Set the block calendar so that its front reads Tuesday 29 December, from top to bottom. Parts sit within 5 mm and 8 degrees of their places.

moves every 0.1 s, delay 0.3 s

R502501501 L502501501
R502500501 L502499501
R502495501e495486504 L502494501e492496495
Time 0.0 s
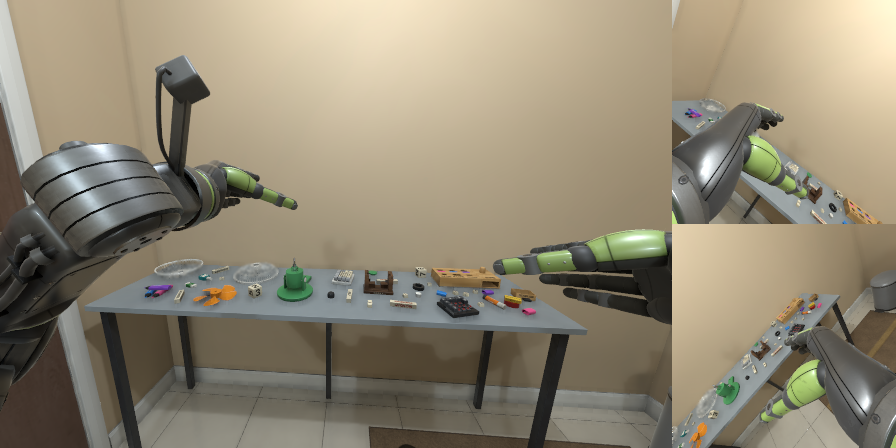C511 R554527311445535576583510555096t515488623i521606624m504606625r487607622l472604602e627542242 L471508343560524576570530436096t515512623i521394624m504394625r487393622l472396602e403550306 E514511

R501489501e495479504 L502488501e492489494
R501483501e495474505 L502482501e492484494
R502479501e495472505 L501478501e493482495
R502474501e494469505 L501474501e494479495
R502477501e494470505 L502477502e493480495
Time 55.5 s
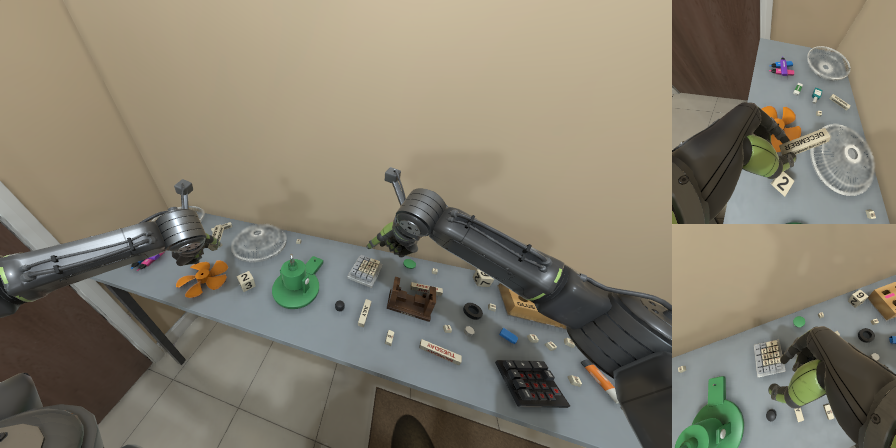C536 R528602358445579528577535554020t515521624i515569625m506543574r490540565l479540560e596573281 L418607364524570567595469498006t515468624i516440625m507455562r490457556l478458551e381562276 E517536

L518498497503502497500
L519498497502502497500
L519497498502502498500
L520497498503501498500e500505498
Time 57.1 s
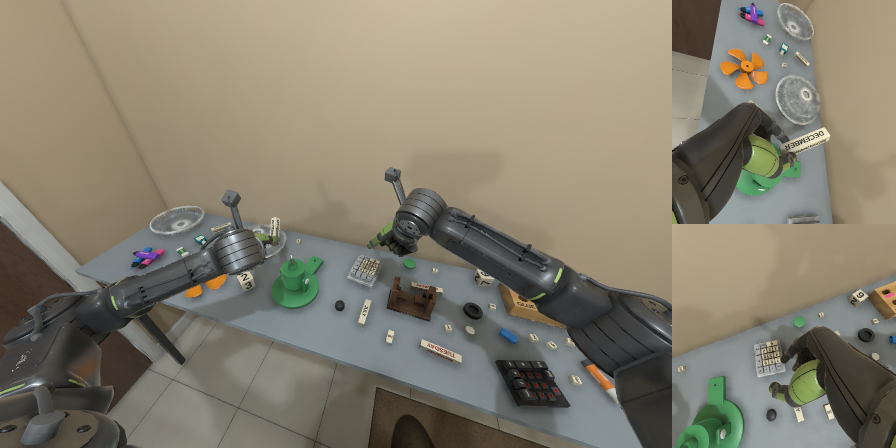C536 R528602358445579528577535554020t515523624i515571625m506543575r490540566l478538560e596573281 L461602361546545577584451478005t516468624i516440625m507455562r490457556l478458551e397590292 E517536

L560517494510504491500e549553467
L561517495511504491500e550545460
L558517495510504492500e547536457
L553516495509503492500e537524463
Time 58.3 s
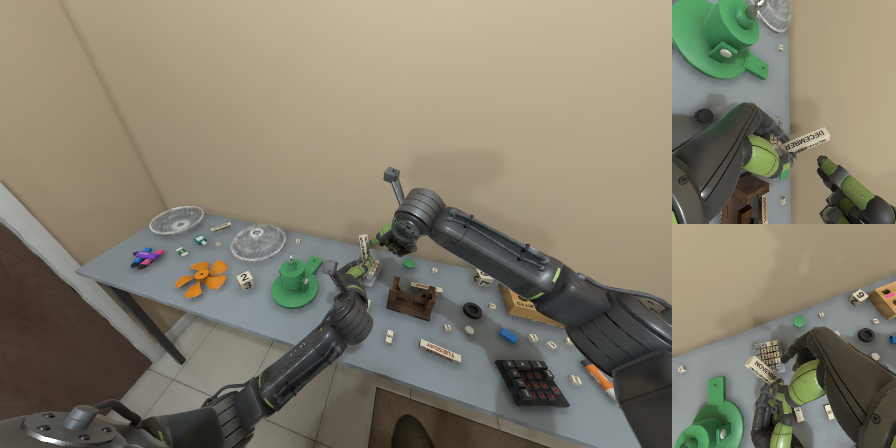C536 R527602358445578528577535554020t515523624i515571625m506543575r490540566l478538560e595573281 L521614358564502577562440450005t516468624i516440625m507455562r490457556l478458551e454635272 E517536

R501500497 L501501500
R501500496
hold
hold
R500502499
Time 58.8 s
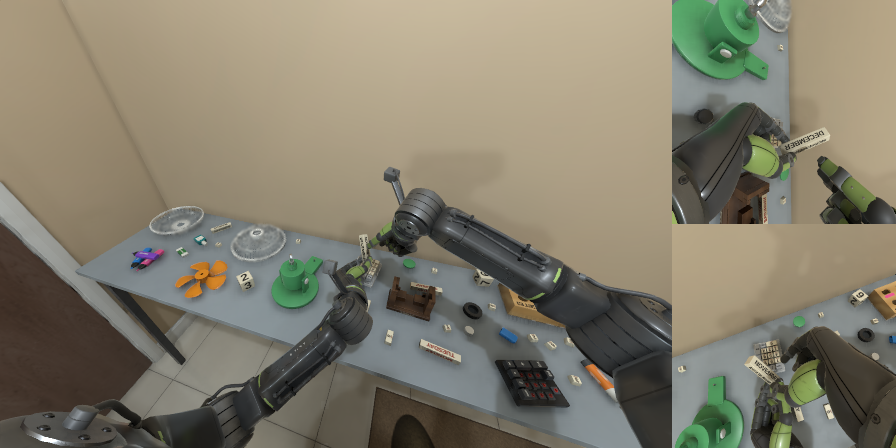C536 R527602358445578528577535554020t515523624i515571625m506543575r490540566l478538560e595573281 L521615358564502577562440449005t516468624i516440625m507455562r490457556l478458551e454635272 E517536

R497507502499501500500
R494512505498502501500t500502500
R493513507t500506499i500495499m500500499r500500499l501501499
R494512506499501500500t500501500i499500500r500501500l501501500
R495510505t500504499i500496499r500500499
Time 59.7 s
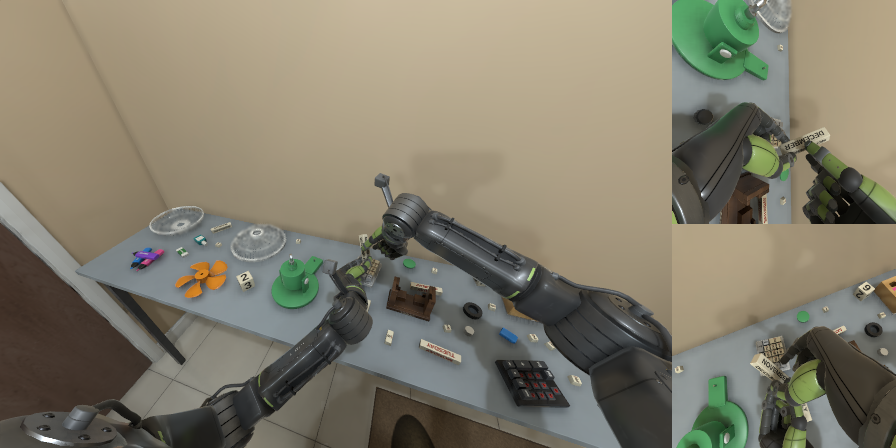C536 R523608361445579527578537551016t515526624i515569625m506543574r490540566l479539559e590575283 L521615358564502577562440449005t516468624i516440625m507455562r490457556l478458551e454635272 E517536

R500501499i500497500
Rt500503500
Rt500501500i500498500
Rt500504499i500495498m500500498r500500498l500500499
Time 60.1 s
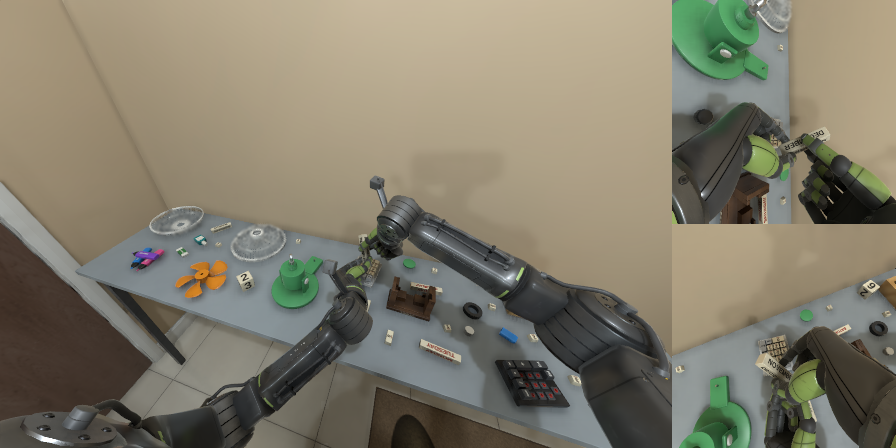C536 R521610363445579527578537551009t515529624i516564625m506543574r490540566l479539560e588576284 L521615358564502577562440449005t515468624i516440625m507455562r490457556l478458551e454635272 E517536

Rt500508498i501491497m500500497r500500497l500500497
Rt501509497i502490497m500500497
Rt501510497i502490497m500500497r500500497
Rm500500497r500500497l501500498
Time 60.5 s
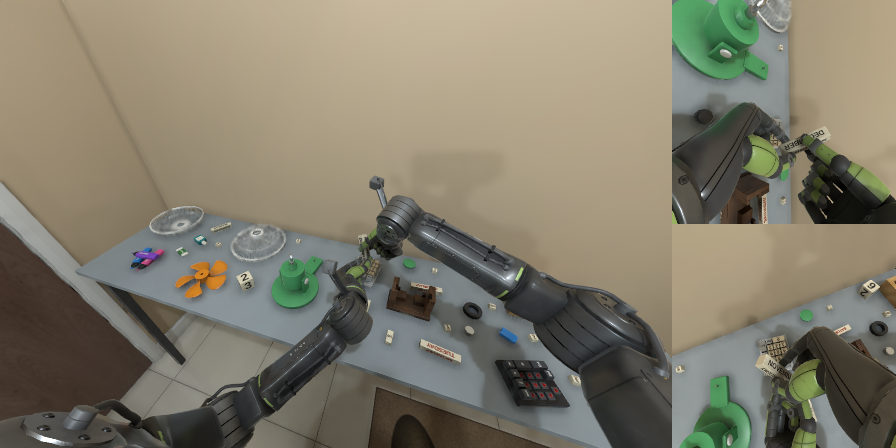C536 R521610363445579527578536551006t515531624i516562625m506543574r490540566l479539559e587576284 L521614358564502577562440449005t515468624i516440625m507455562r490457556l478458551e454635272 E517536

Rm500500497l501501498
Rm500500497r500500497l501501498
Rm500500497r500500497l500500498
Lt501492498i501508498
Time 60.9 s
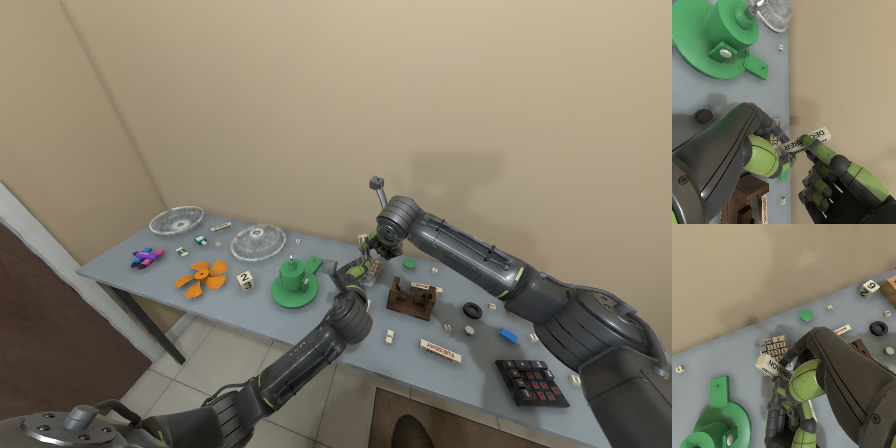C536 R521610363445579527578536551005t515532624i516561625m506544570r490540562l479540556e587576284 L521614358564502577562440449005t515468624i516440625m507455562r490457556l478458551e454635272 E517536

R501499499m500500497r500501497l500500498 L501499499t500497499i500503499
R501498499 L501498499t500501500i500499500
R501498498 Lt500503500i500497500
Rm500501498r499501499l500501499 L501500499t500505500i500495500
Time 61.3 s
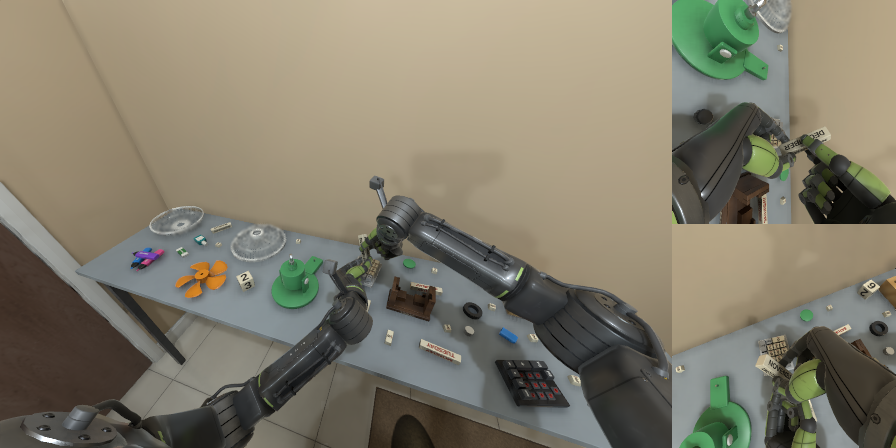C536 R521610363445579527578536551005t515532624i516561625m507544567r491540559l479540554e587576284 L521614358564502577562440449006t515468624i515440625m507455562r490457556l478458551e454635272 E517536

Lt500509500i499491500m500501505r500502504l500502504
R502501499 L500501497t500506500m500501504r500501504l500501503
R508502501499498497500m500501499r500501499l500501499 L494502491i500496500m500502508r500502507l501502506
R515504502498495493500e489490506 L487503483t500504500i500496500m499501507
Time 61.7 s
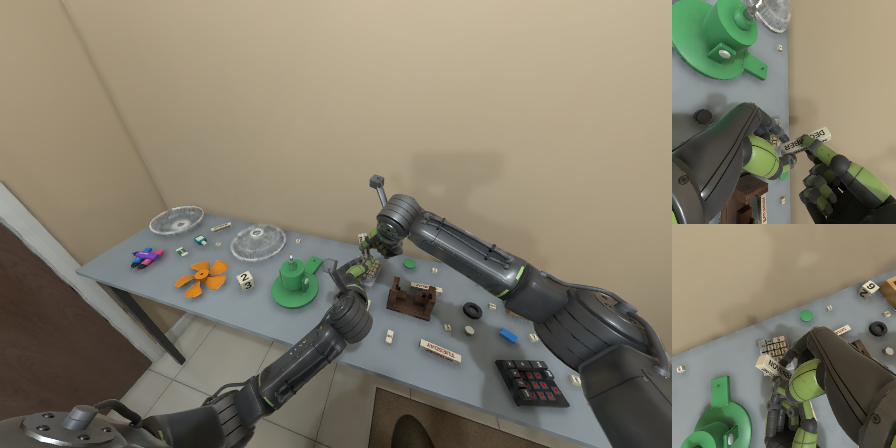C536 R521609363445579527578536551005t515532624i516561625m507544564r490541557l479541552e587575284 L521614358564502577562440449010t515471624i515437625m507455562r490457556l478458551e454635272 E517536

R521503498497492489500e492486506 L480500479501502504500t500514500i500486500m499500506r500500504l500500503
R524501492495488484500e494484505 L474496478502506509500r500500502l500500502e462502480
R527501487493484479500e494483505 L471490485504511516500m500499502r500500502l500500502e459499483
R530502485492482476500e494482505 L469485493505515523500e446488502
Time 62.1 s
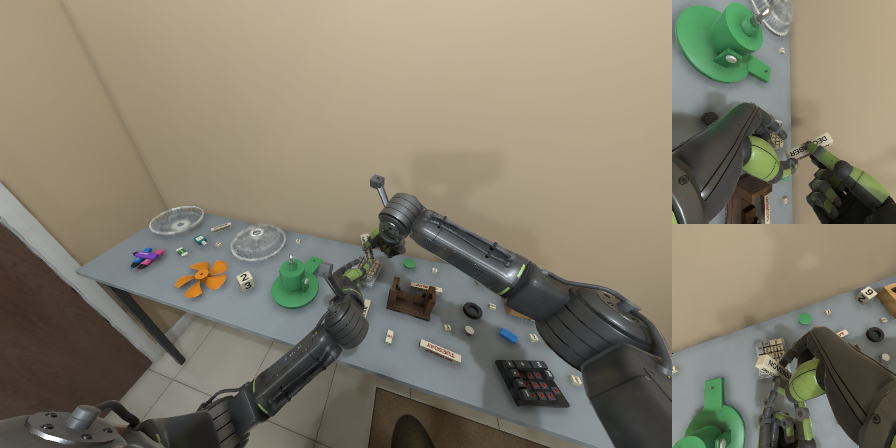C536 R524610364448582524578533553006t515532624i516561625m507545563r490542556l478542551e588574284 L518614354564502577562440449019t515477624i515429626m507457570r490459562l479461557e451636269 E517536

R530503485492482475500e494482504 L470483499506517526500r500500502e434476520
R531504485492481475500 L471482501506517527500e429465525
R531504484492481475500 L473482502505517527500e430456523
R530505483492482476500 L475483501505517527500e431448519
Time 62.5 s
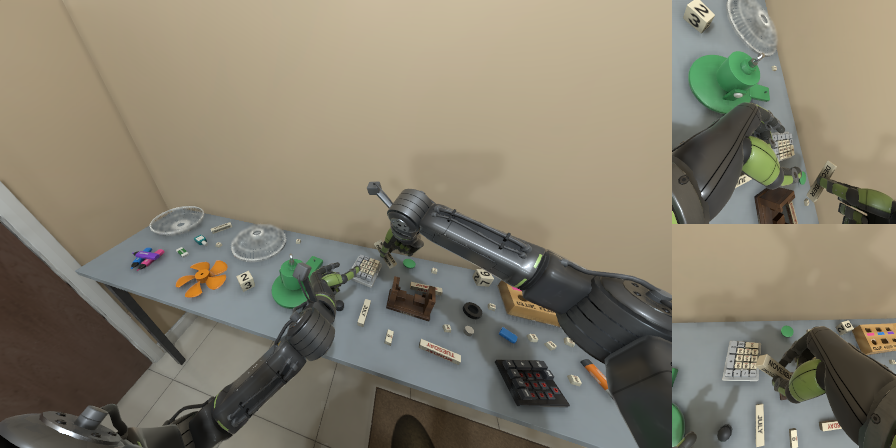C536 R537611359472596507571516568006t515532624i516561625m507545563r490542556l478542551e592568284 L505611348573514567565458437039t515490624i515416626m506456574r490459565l478461559e436635266 E517536

R527511485493484478500 L476485501506518527500
R523519487494487481500 L476487501506518527500
R514524492497492489500 L476490502505517526500
R506525497499497496500t502510497r500501500 L477494502505517526500
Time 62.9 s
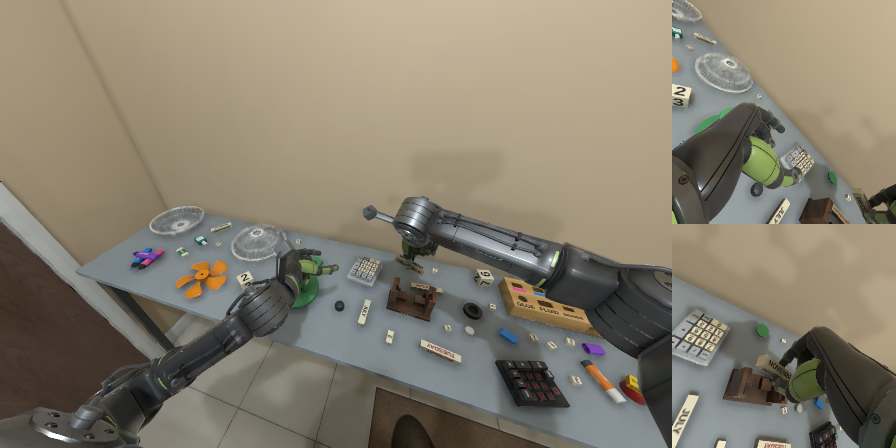C536 R551613352509599492552501585006t515532624i516561625m507545563r490542556l478542551e596561282 L492604348577541549557490418040t515491624i515416626m506456574r490459566l478461559e412619277 E517536

R502516499 L478498502505517527500
R500506499 L479501502506517527500
L479505501506518527500
L479509501505517527500
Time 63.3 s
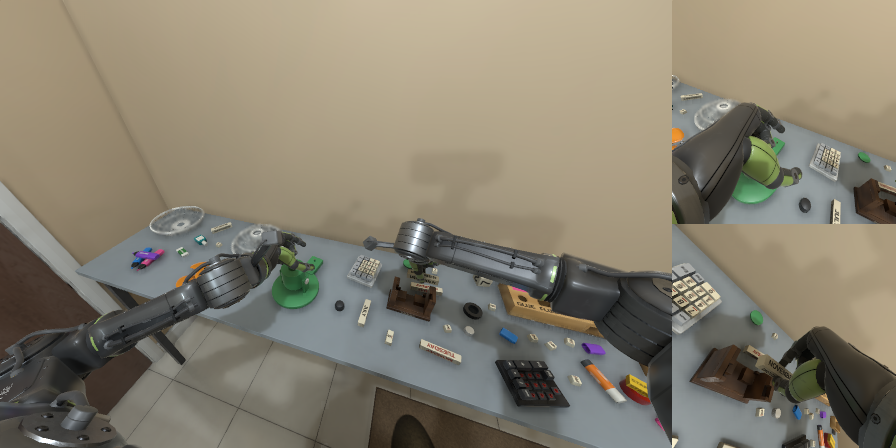C536 R558622349529595490541498591006t515532624i516561625m507545563r490542556l478542551e598564281 L480601348566567534532517407040t515491624i515416626m506456574r490459566l478461559e392595281 E517536

L479513501505517527500
L479517501506517527500
L479520501506517527500
L479524500506517527500
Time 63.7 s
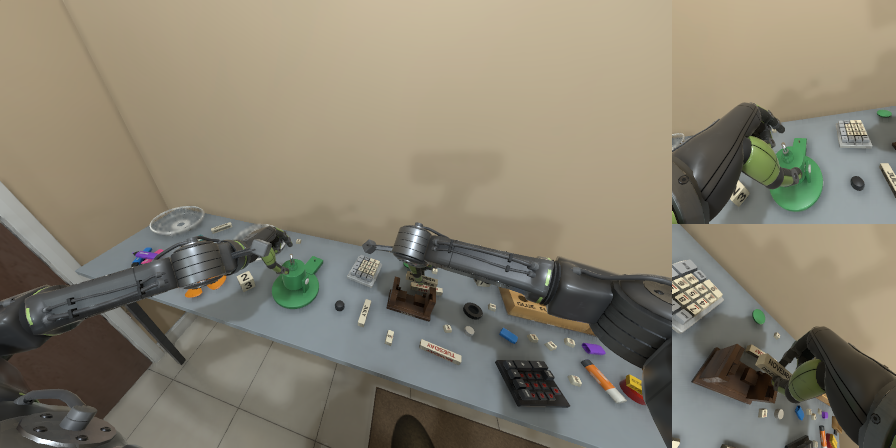C536 R558623349529595490541498591006t516533624i516561625m507545563r490543556l478542551e597565281 L469603348542587526496531405040t515491624i515416626m506456574r490459566l478461559e383575277 E517536

L478526500506517527500
L478528500505518527500
L478529500505517527500
L478530501506517527500
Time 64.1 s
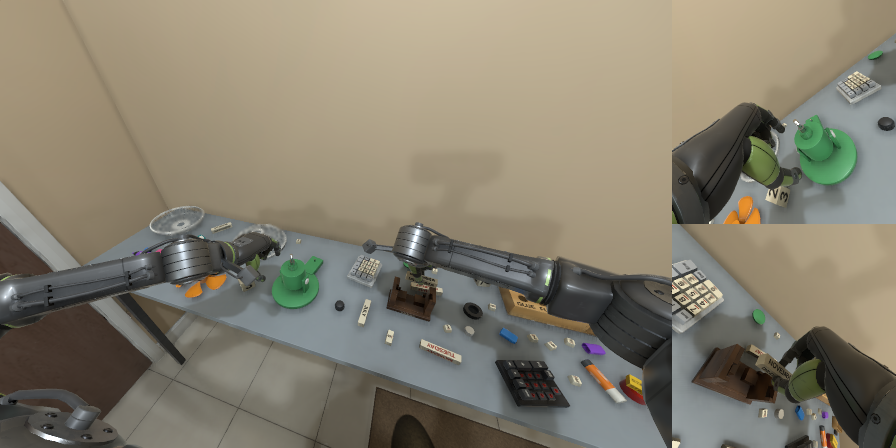C536 R558623349529595490541498591006t516533624i516561625m507545563r490543556l478542551e597565281 L457612349511595528460530414040t515491624i515416626m506456574r490459566l478461559e380563274 E517536

L478531502505516525500
L480530503504513521500
L485527506503508513500
L491524507501503505500
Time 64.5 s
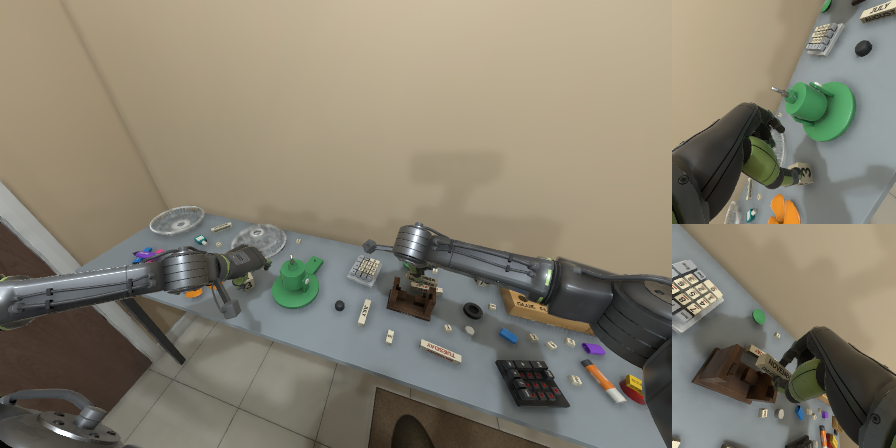C536 R558623349529595490541498591006t516533624i516561625m507545563r490543556l478542551e597565281 L444624349481591537430514430040t515491624i515416626m506456574r490459566l478461559e379560273 E517536

L497514505
L501505501500500500500
L502500500
hold
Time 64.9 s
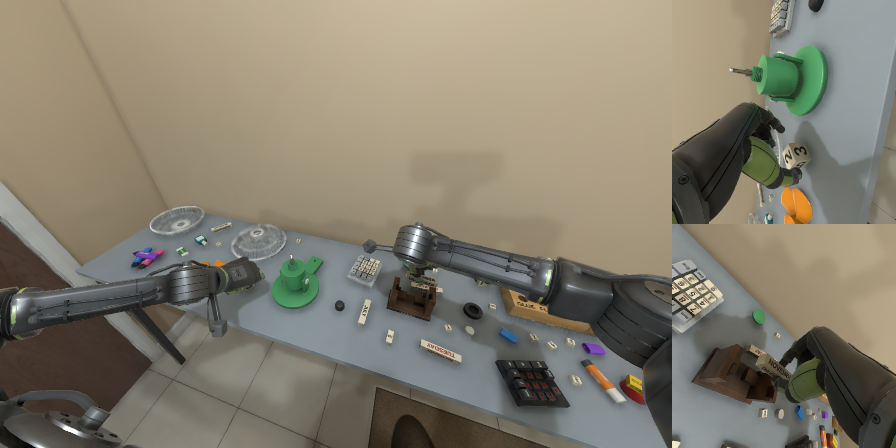C536 R558623349529595490541498591006t516533624i516561625m507545563r490543556l478542551e597565281 L436636352468584544419500441040t515491624i515416626m506456574r490459566l478461559e380565273 E517536

R501502498 L502500501
R498505498498498497500 L499503509500499500500
R494508497497497493500 L496506518500498500500t500495500i500504500
R493509497497498492500 L495510519501498500500r500500499
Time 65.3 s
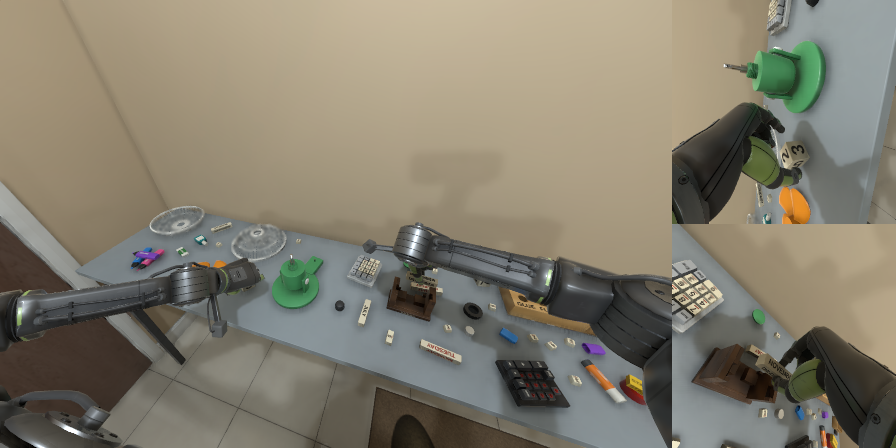C536 R558623349529595490541498591006t516533624i516561625m507545563r490543556l478542551e597565281 L436637353468584544419500441040t515491624i515416626m506456574r490459566l478461559e380566273 E517536

R495508497497498494500 L495512516501498500500t500496500r500501500
R497507497498498496500 L495513511t501497500i501503500
R499507497499499497500 L496513507t501493499i501507499m500500497r500500498l501500498
R500508498 L498511504t500496500i500505500m500501500r499500500l501500500
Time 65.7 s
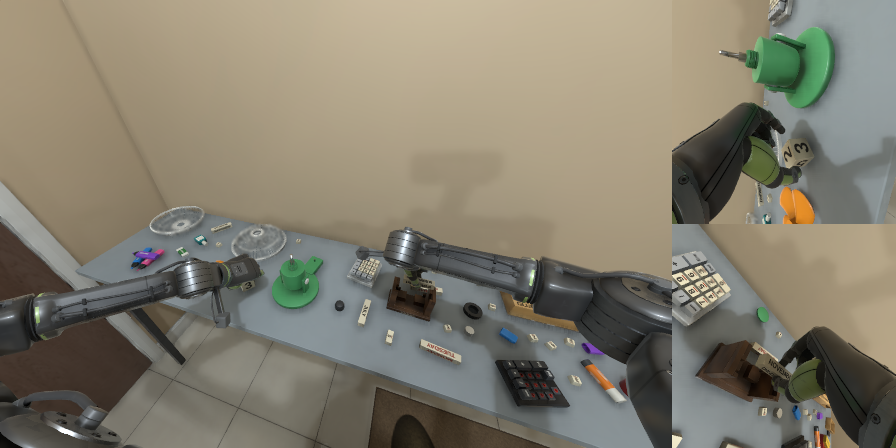C536 R556626348536592487538498592006t516533624i516561625m507545563r490543556l478542551e593565283 L434639359467584543421501439035t515488624i515418626m506456574r490459566l478461559e381573274 E517536

R500508499 L499508502t500497500i500505500m500500501r500500501
R499506499 L500504500t500498501i500504501m500500502r500500501l500500501
R498503499 Lt500497500i500505500
R500502499502500504500e490499504 Lt500496500i500505500
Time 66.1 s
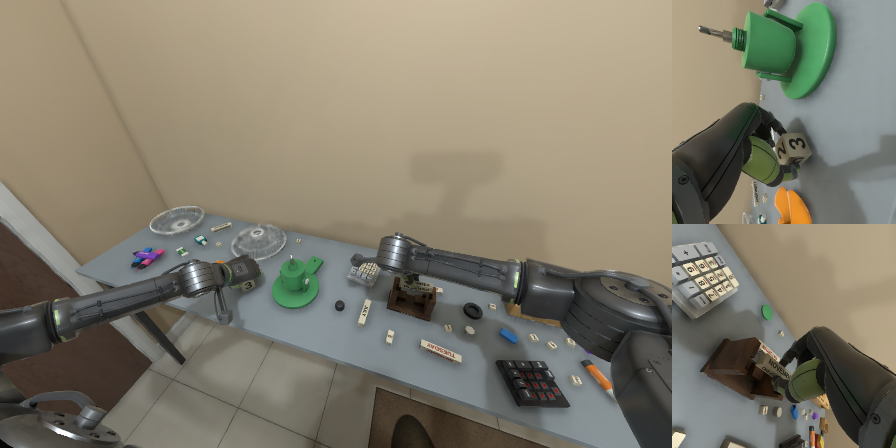C536 R555629347541590486536498593006t516533624i516561625m507545563r490543556l478542551e591567284 L431645363467584543421501438026t515482624i515424625m506456573r490460565l479461558e382578274 E517536

R502503498503500508500 Lt499500500i500502500
R504505498503500509500 Lt500496500i500506499m500500499
R503509497503500508500 L502501498t500491499i501510498m500500497r500500497l500500498
R501514494502500505500 Lt501488498i501512497l501500497
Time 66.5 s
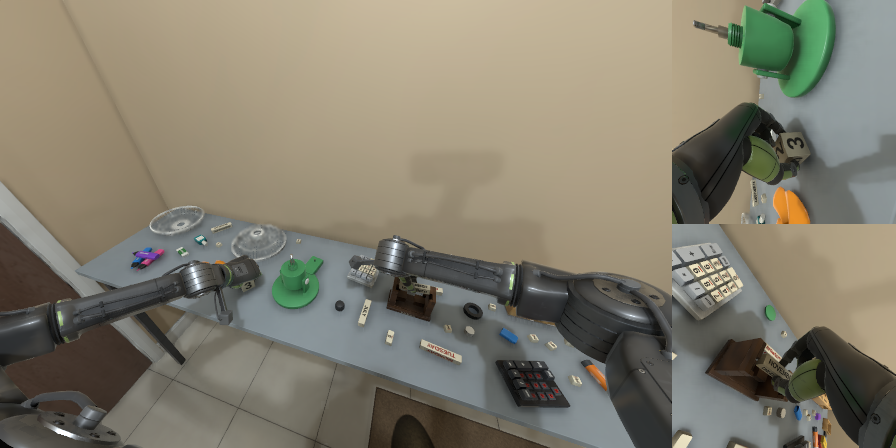C536 R554631348539591487536498593006t516533624i516561625m507545563r490543556l478542551e591567284 L431645364467584544421501438023t515480624i515428626m506456574r490460566l479461559e383579274 E517536

R499517491 Lm500500497r500500497
R497518490 Lt501487497i501512497m500500497r500500497l501499497
R498518490 Lm500500497r500500497
R500517494 Lm500500497r500500497l500500498
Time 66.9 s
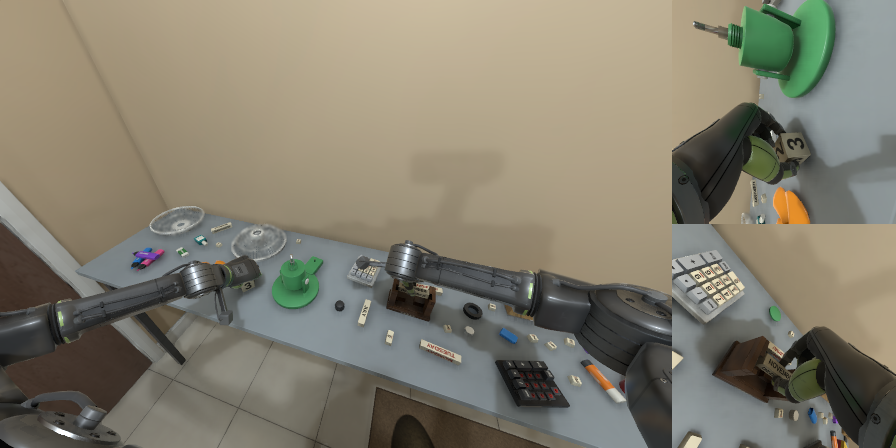C536 R554634347529595490537499593006t516533624i516561625m507545563r490543556l478542551e596570281 L431646364467584544421501438022t515480625i515429625m506456572r490460564l479461558e382579274 E517536

R501516498 Lt501488498m500500497r500500497l500500498
R502512502e483503508
R503507504 Lm500500497r500499497l500499498
R503503504
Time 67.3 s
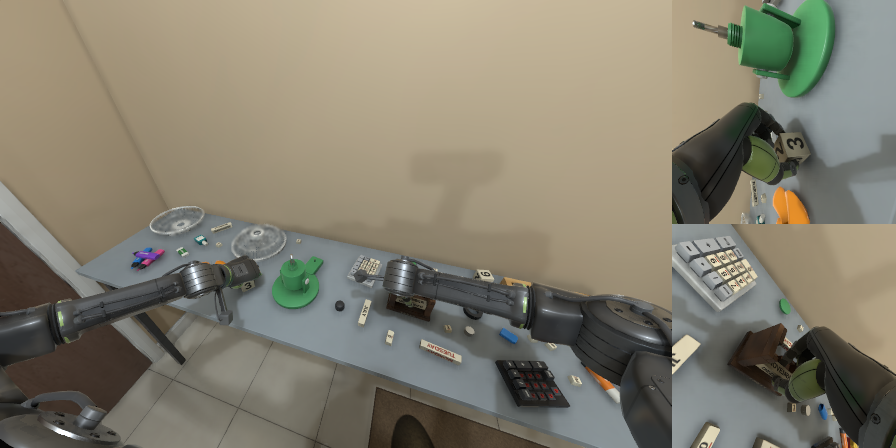C536 R553642343528595490537499593006t516533624i516561625m507545563r490543556l478542551e596575281 L431646364467584544421501438021t515479624i515429625m506456568r490460561l479460555e383579274 E517536

R503503503
R502506501 Lm500499498r500499499l500499499
R501507500
R501505499
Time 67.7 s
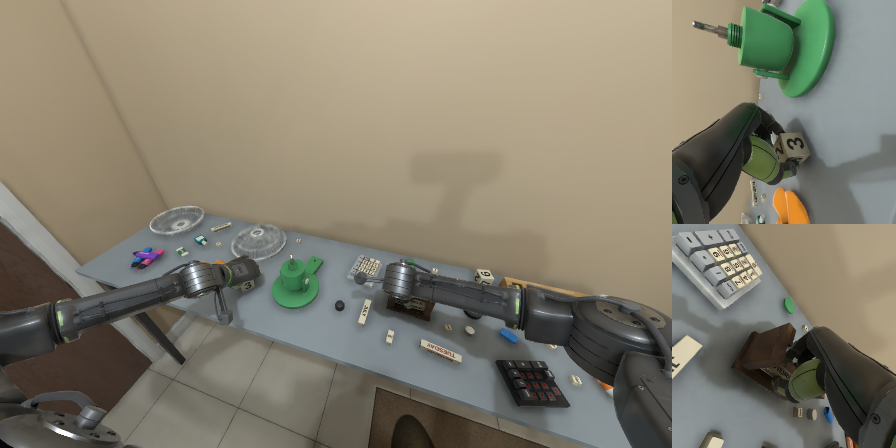C536 R554645345528595490537499593006t516532624i516561625m507545563r490543556l478542551e594575281 L431645364467584544421501438022t515480624i515430625m506456565r490459558l479459552e383579274 E517536

Li502512498r499499499
hold
hold
hold
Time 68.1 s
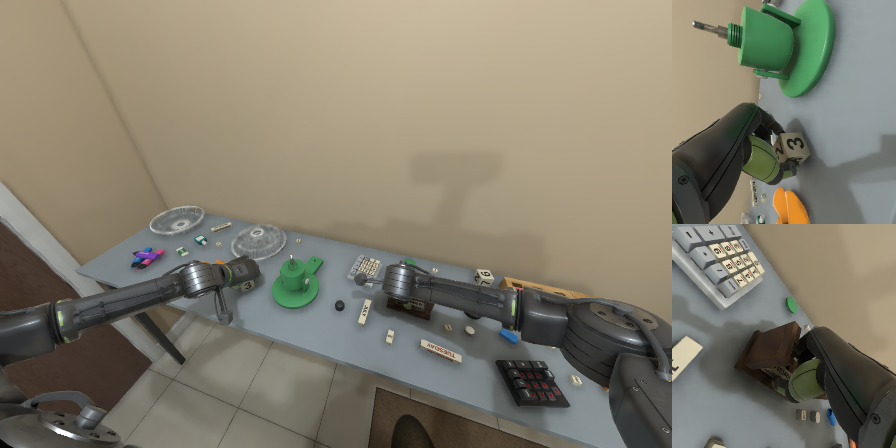C536 R554647346528595490537499593006t516533624i516561625m507545563r490543556l478542551e594577281 L431645364467584544421501438022t515480624i515430625m506455563r490459557l478458551e383579274 E517536

hold
L502501497
hold
hold
hold
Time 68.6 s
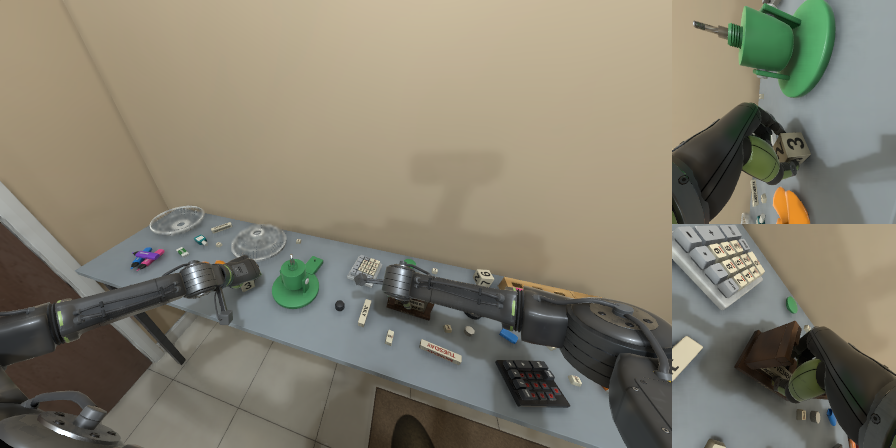C536 R554647346528595490537499593006t516533624i516561625m507545563r490543556l478542551e594577281 L431645364467584544421501438022t515479624i515429626m506455563r490458556l478458551e383579274 E517536

Rt500505499i500495499 L502490498
Rt500501500i500499500 L503478498
Rt500498500i500502500 L504466499500500501500
Rt500496500i500504500 L508461498502501502500
Rt500496500i500504500 L520457497508504504500
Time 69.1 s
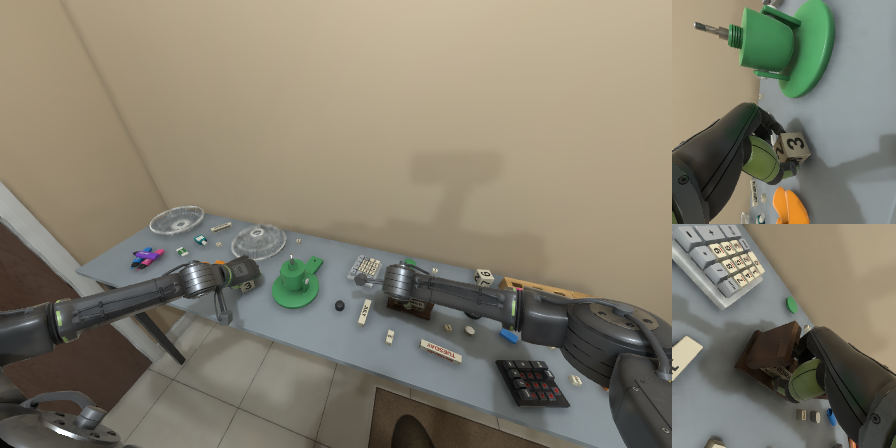C536 R554647346528595490537499593006t516532624i516561625m507545563r490543556l478542551e594577281 L431644363467584543421501438022t515479624i515429626m506455563r490458556l478458551e382577274 E517536

R501499499i500504500m500500501 L533456496513507507500
R501491498t500497500i500503500m500499505r500498503l500500503 L541457496516508509500
R501480498m500499506r500498506l501498505 L544459497518509509500
R501469499t499498500i499502500m500500506r500499505l501497505 L545459497519509510500
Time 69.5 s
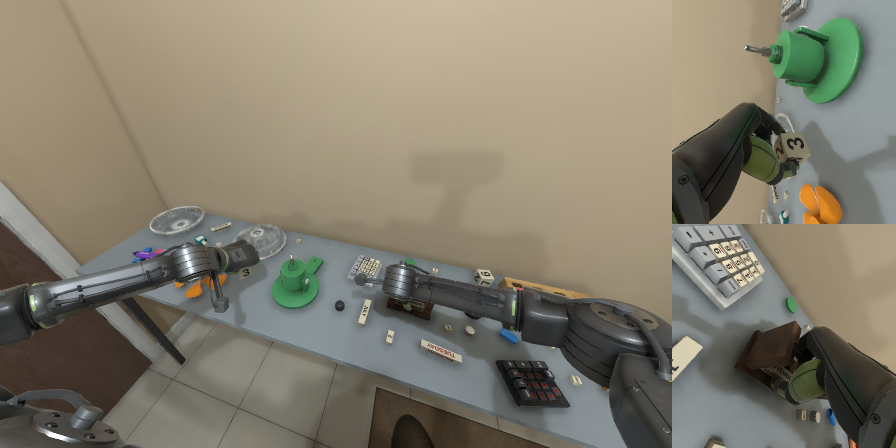C536 R554647346528595490537499593011t516529624i516565625m507545563r490543556l478542551e594577281 L435627363465580549420502440022t515479624i515429626m506455563r490458556l478458551e381570274 E517536

R501461499t499493500i499506500m500500506r500499503l501498504e493477507 L546461497520509510500
R499452499500499501500t499485501i499514500m500499505r500500502l500500503e493472507 L548464497521510511500
R496446500500498502500r500500502l500500502e490471508 L549467497522510512500
R491446504500495505500t500491500m500499502r500500502l500500502e490473507 L551473497523511512500
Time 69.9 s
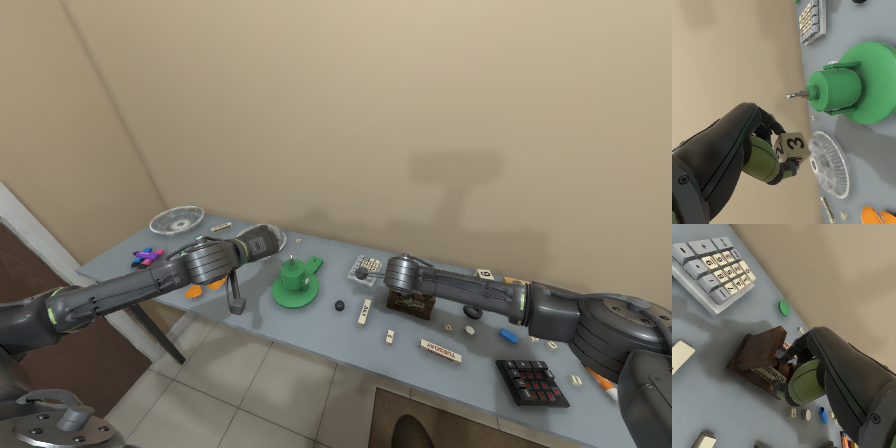C536 R554639346528595490537498593015t516526624i516568625m507544568r490541561l479540555e595573281 L452607363463559572412504452022t515479624i515429626m506455563r490458556l478458551e385581280 E517536

R485447509500491508500r500500502e487475507 L554480496524512512500
R480446512501489511500r500500502e486477507 L557487497526512513500
R478449513502489512500r500500502l500500501e483480508 L558496497527513514500
R479448514502489512500e481480508 L558505498527513514500
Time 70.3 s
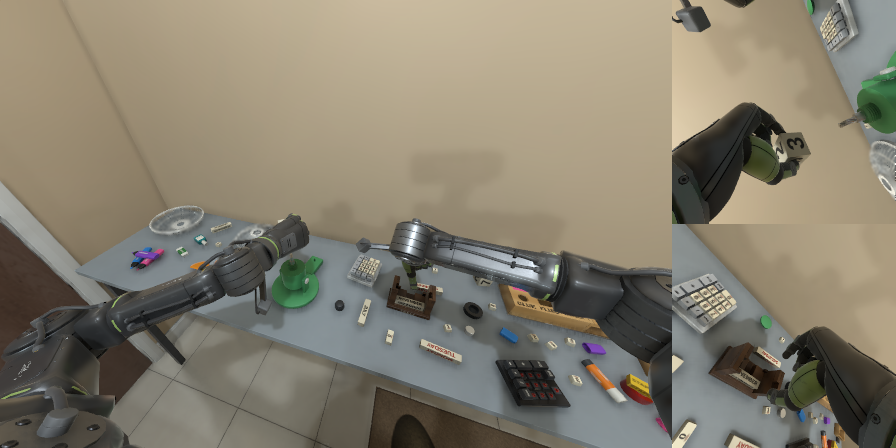C536 R551617347525596492533499594035t515512625i515581625m507543573r490541563l479539558e598561281 L473591362469526591405501468022t515479624i515429626m506455563r490458556l478458551e399596290 E517536

R478449513502489512500e478482509 L557513498526513514500
R478450512502489512500e475482510 L551514498524512513500
R478452513502489512500 L545513499521511511500
R478463512502489511500 L537512499517509509500
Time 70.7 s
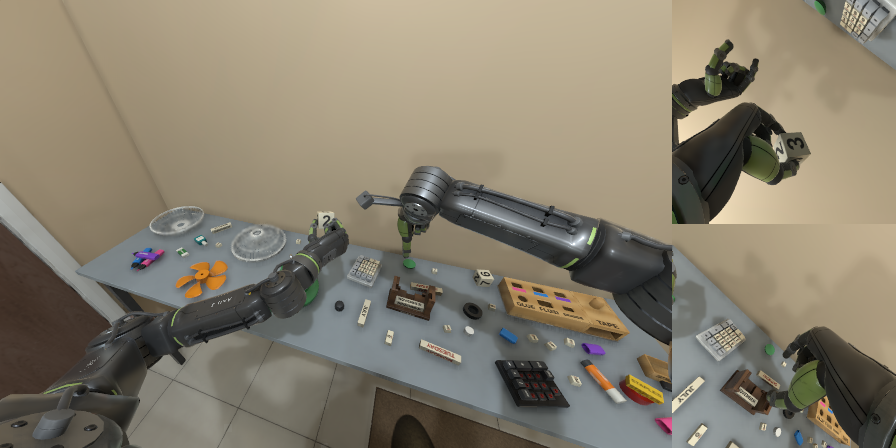C536 R541593354510599497517502599036t515512624i515582625m507543574r490541566l478539560e597552281 L498587362486483597402491484022t515479624i515429626m506455563r490458556l478458551e414609294 E517536

R478478510502491509500 L528509499513507507500
R484500505501495506500 L515505500507504504500
R491517500
R497516498
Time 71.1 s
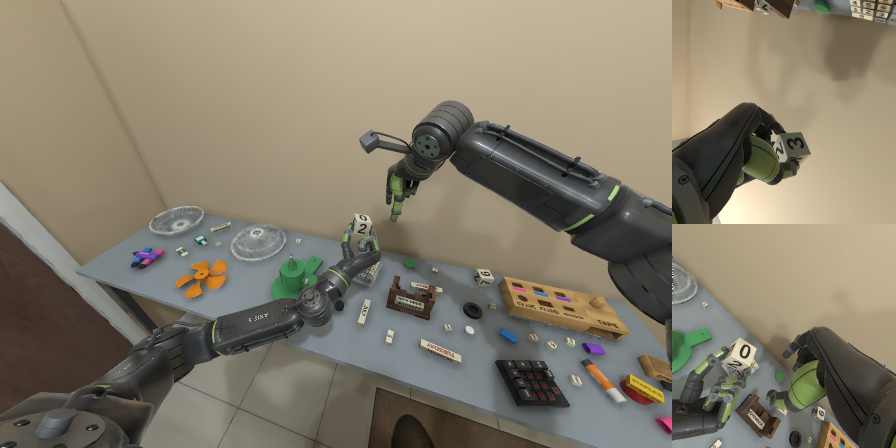C536 R531573360493600499500501600036t515512624i515582625m507543574r490541566l478539560e592546282 L519590361506452587403478494022t515479624i515429626m506455563r490458556l478458551e425616293 E517536

L501499498
R502501498
hold
hold
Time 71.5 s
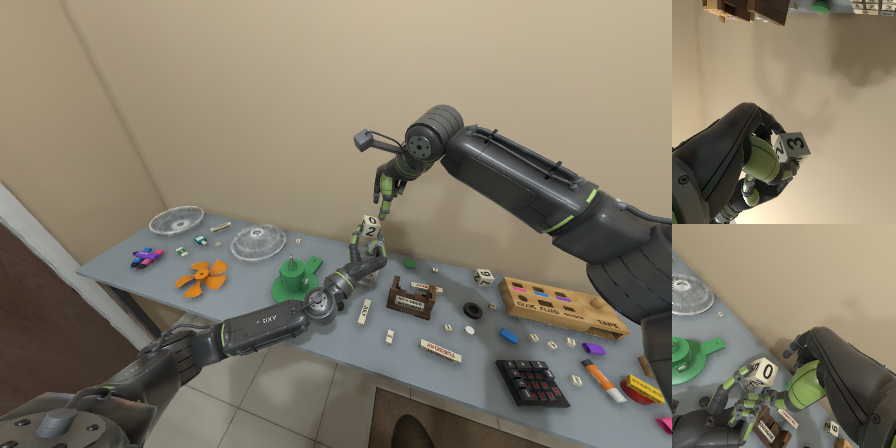C536 R525575362488599499495500600036t515512624i515582625m507543574r490541566l478539560e590549284 L522592361511447584403475496022t515479624i515429626m506455563r490458556l478458551e427618293 E517536

hold
L501499500
L500498500
hold
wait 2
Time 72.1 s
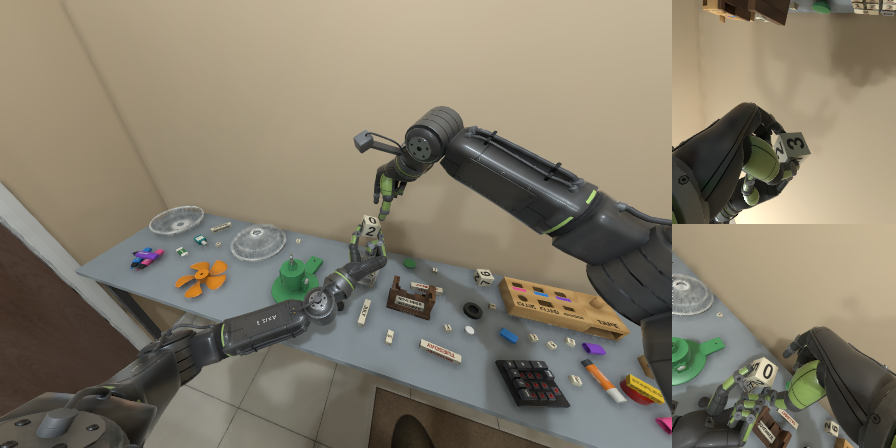C536 R525576362488599500496500600036t515512624i515582625m507543574r490541566l478539560e590549284 L522592361511447584403475496022t515479624i515429626m506455563r490458556l478458551e427618293 E517536

R499509501500499500500
R497517504500498500500t500501500i500499500
R495520504t501506500i501495500m500500499r500500499l500500499
R496518502499499500500t500501500i500499500m499500500r500499500l501500500
R497516500
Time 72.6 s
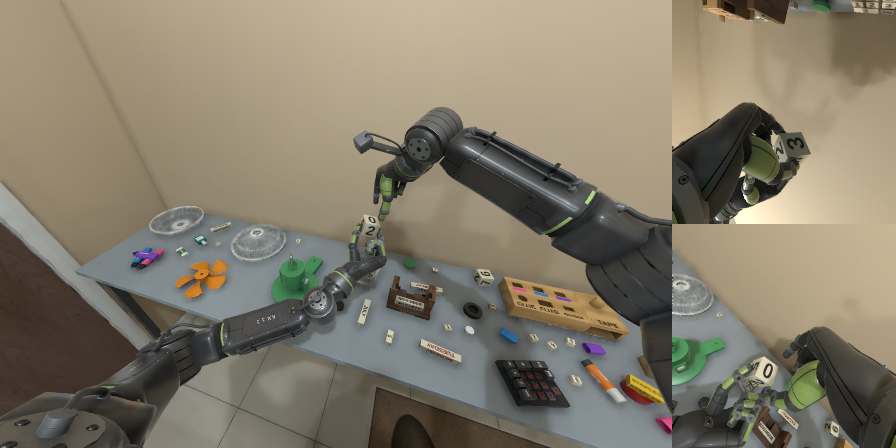C536 R525577362488599499495500600036t515512624i515582625m507543574r490541566l478539560e589550284 L522591361511447584403475496022t515479624i515429626m506455563r490458556l478458551e427617293 E517536

R498514498t500504500i500495500m500500501r500500501
R498511497t500504500i500495500
R499508498i500495500
Rt500504500i500495500
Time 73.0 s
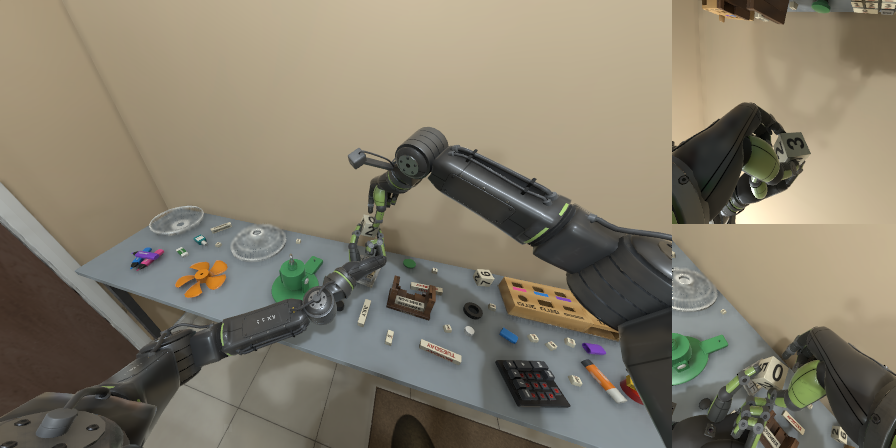C536 R523585364488599498493501600033t515514624i515580625m506543574r490540566l479539560e587554285 L522591361511447584403475496022t515479624i515429626m506455563r490458556l478458551e427617293 E517536

R501502498i500495500
Rt500504500i500495500
Rt500504500i500501500
Rt500501500i500498500
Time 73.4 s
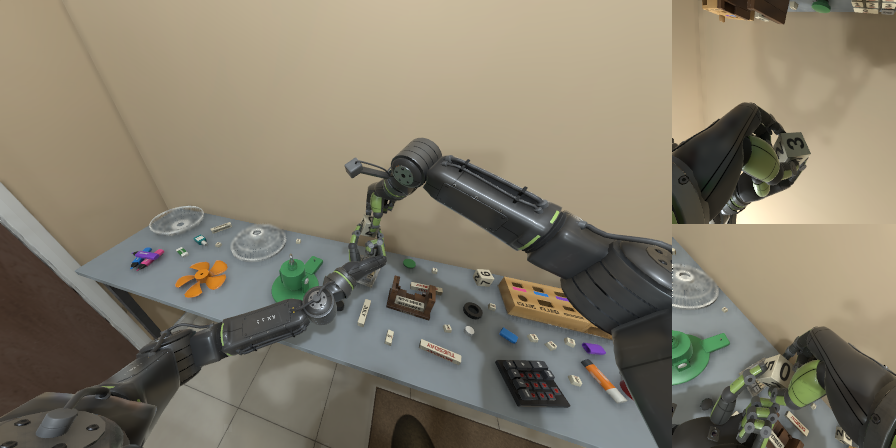C536 R522588364488599498493501600026t515518624i515574625m506543574r490540566l479539560e587556286 L522591361511447584403475496022t515479624i515429626m506455563r490458556l478458551e427617293 E517536

Rt500504500i501493499m500500499r500500499l500500499
Rt500508499i501488498m500500497r500500497l500500497
Rt501510498i502486497
R501500498i501488497m500500497r500500497 Lt501491498i501509498r500499500
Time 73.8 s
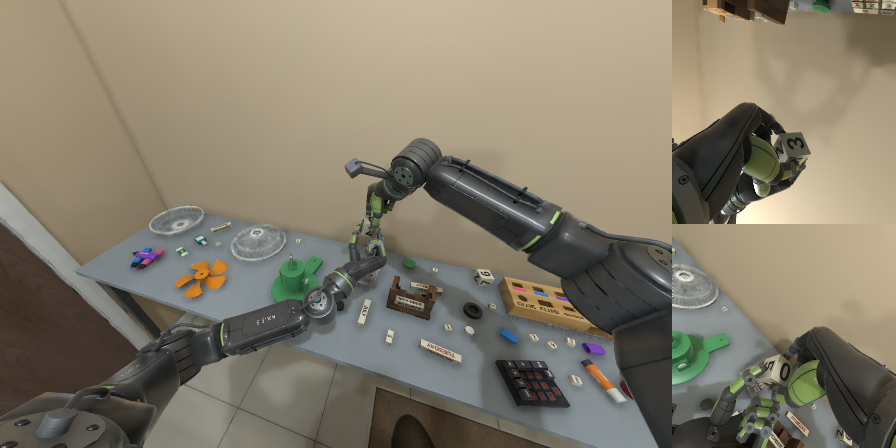C536 R522588364488599498493501600023t515521624i515574626m507543574r490540566l479539560e587556286 L522591361511447584403475496022t515479624i515429626m506455563r490458556l478458551e427617293 E517536

R501499498t500512497i501487497m500500497r500500497l500500498 L501497499t500497500i500503500
R501497498t500512498m500500497l500500498 L501496499t500501500i500499500r500501500
Rm500500497r500500497l501501498 Lt500503500i500497500r500501500
Rt501512498m500500497r500500497l501501498 Lt500505500i500495500
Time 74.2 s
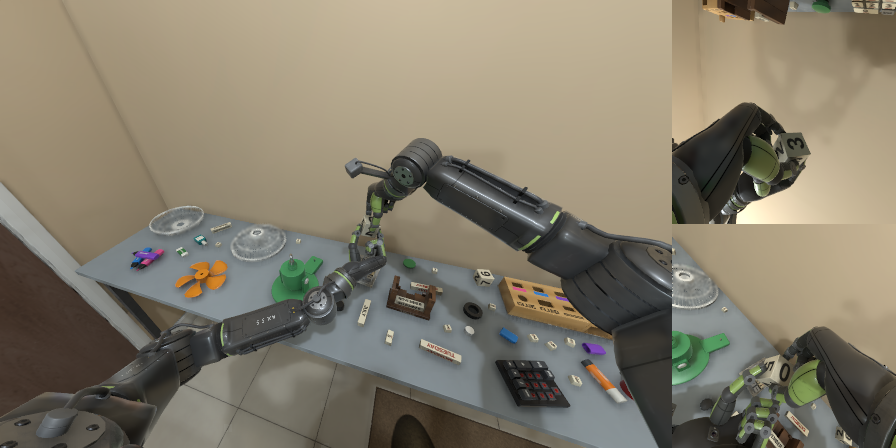C536 R522588364488599498493501600021t515521624i515571625m507543571r491540563l479539557e587556285 L522591361511447584403475496022t515479624i515429626m506455563r490458556l478458551e427617293 E517536

Lt500509500i500489500m500501505r500501502l500501501
Rm500500497r499501497l500500498 L501500497t500506500i500492500m500502507r500501506l501503503
L501507489t500503500m500502508r500501505l501502505
Rm500501497l499500498 L499514480m500500506l500501503
